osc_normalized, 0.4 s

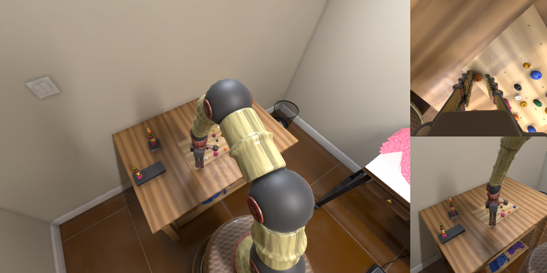R 545 113 33, -1 0 -100, 96 -29 -1, 33. Base. Camera 50 180 977, 57 -11 -81, -18 -98 0

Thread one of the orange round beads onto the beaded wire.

[0.000, 0.000, 0.003, -0.002, 0.003, 0.000, 0.82, 0.000, 0.000, 0.000]
